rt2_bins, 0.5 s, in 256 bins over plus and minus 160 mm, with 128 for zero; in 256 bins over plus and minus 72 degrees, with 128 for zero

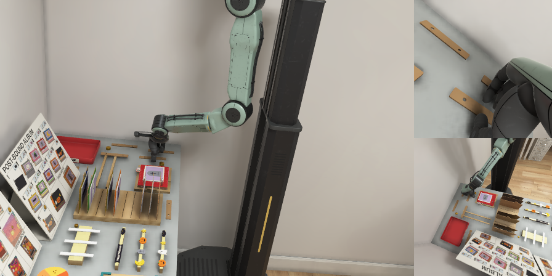R 346 -236 -1, 0 1 -100, 3 -100 -1, 11, tips 22 35 129, 24 78 130, 8 53 90, -13 48 80. Base. Camera 326 1595 1071, -10 -88 -46, -99 5 12

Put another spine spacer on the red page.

0 128 128 127 128 128 128 246 128 132 128 128 125 129 128 128 128 128 128 128 128 128 128
